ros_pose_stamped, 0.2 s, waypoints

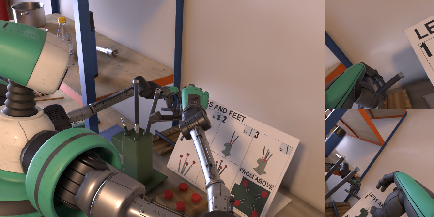R 532 -124 345, 53 47 -70, 58 41 71, 44, tips 15 17 124, 24 76 125, 6 76 125, -10 40 67, -21 39 60. L 773 102 155, 33 -17 -93, -94 -7 -33, 10, tips 15 -33 124, 23 -58 125, 6 -57 125, -10 -42 56, -22 -42 51. Base. Camera -284 -741 897, 66 58 -48, 66 -75 1
right_pose: {position: {x: 0.5317, y: -0.1237, z: 0.3448}, orientation: {x: 0.411, y: 0.826, z: 0.357, w: 0.145}}
right_gripper: {position: 0.0442}
right_thumb: {thumb_x: 0.0151, thumb_y: 0.0171, thumb_z: 0.1240}
right_index: {index_x: 0.0237, index_y: 0.0762, index_z: 0.1254}
right_middle: {middle_x: 0.0061, middle_y: 0.0764, middle_z: 0.1249}
right_ring: {ring_x: -0.0097, ring_y: 0.0402, ring_z: 0.0665}
right_little: {little_x: -0.0212, little_y: 0.0390, little_z: 0.0598}
left_pose: {position: {x: 0.7726, y: 0.1018, z: 0.1545}, orientation: {x: -0.708, y: 0.680, z: -0.184, w: 0.054}}
left_gripper: {position: 0.0101}
left_thumb: {thumb_x: 0.0153, thumb_y: -0.0326, thumb_z: 0.1241}
left_index: {index_x: 0.0233, index_y: -0.0579, index_z: 0.1251}
left_middle: {middle_x: 0.0058, middle_y: -0.0574, middle_z: 0.1254}
left_ring: {ring_x: -0.0096, ring_y: -0.0425, ring_z: 0.0558}
left_little: {little_x: -0.0219, little_y: -0.0420, little_z: 0.0509}
base: {forward: 0.0000, left: 0.0000, turn_left: 0.000}

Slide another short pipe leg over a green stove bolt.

right_pose: {position: {x: 0.5316, y: -0.1236, z: 0.3446}, orientation: {x: 0.411, y: 0.826, z: 0.357, w: 0.145}}
right_gripper: {position: 0.0445}
right_thumb: {thumb_x: 0.0152, thumb_y: 0.0168, thumb_z: 0.1240}
right_index: {index_x: 0.0237, index_y: 0.0764, index_z: 0.1254}
right_middle: {middle_x: 0.0061, middle_y: 0.0765, middle_z: 0.1249}
right_ring: {ring_x: -0.0098, ring_y: 0.0409, ring_z: 0.0661}
right_little: {little_x: -0.0206, little_y: 0.0386, little_z: 0.0593}
left_pose: {position: {x: 0.7635, y: 0.1021, z: 0.2138}, orientation: {x: -0.741, y: 0.627, z: -0.240, w: 0.028}}
left_gripper: {position: 0.0000}
left_thumb: {thumb_x: 0.0161, thumb_y: -0.0426, thumb_z: 0.1213}
left_index: {index_x: 0.0226, index_y: -0.0536, index_z: 0.1236}
left_middle: {middle_x: 0.0056, middle_y: -0.0525, middle_z: 0.1233}
left_ring: {ring_x: -0.0106, ring_y: -0.0435, ring_z: 0.0558}
left_little: {little_x: -0.0216, little_y: -0.0420, little_z: 0.0508}
